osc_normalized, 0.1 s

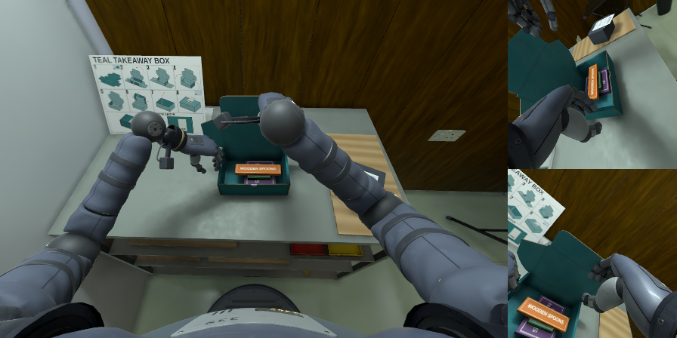R 543 -31 1062, 33 0 -94, 94 0 33, 32, tips 15 24 124, 21 71 125, 4 71 125, -12 72 122, -27 74 109. L 506 139 914, 0 0 -100, -35 93 0, 25, tips 15 -28 124, 21 -67 125, 4 -68 125, -12 -69 121, -27 -71 110. Base. Head 0 54. Camera 123 0 1438, 59 0 -81, 0 -100 0

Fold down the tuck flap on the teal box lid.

[0.077, -0.005, 0.096, 0.001, -0.070, 0.000, 0.31, 0.000, 0.000, 0.000, 0.000, 0.000, 0.000, 0.000, 0.000, 0.000, 0.000, 0.000, 0.000, 0.000, 0.000, 0.000, -0.002, -0.004, -0.004, 0.000, -0.001, -0.006, 0.41, 0.000, 0.000, 0.000, 0.000, 0.000, 0.000, 0.000, 0.000, 0.000, 0.000, 0.000, 0.000, 0.000, 0.000, 0.000, 0.000, 0.000, 0.000, 0.000, 0.000]
